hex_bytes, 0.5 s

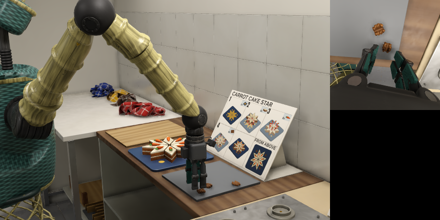R 86 619 1405, 0 100 0, 28 0 -96, 44. Base. Camera 677, -1 25 97, 100 4 0

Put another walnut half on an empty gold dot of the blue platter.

7FE8129348057FF7E1A83800800800
